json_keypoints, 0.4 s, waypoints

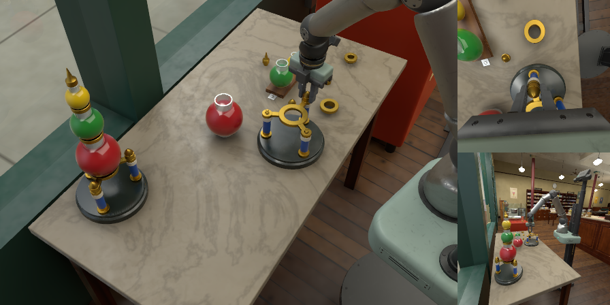R 499 7 136, 0 0 -100, -100 -10 0, 24. Base. Camera -106 814 1085, 49 -41 -77, -67 -74 -3
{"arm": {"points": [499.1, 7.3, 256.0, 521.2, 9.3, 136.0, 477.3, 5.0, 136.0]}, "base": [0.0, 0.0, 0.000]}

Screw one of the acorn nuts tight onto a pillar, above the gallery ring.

{"arm": {"points": [499.3, 7.3, 257.0, 506.4, 0.1, 137.0, 492.2, 14.2, 137.0]}, "base": [0.1, -0.2, 0.000]}
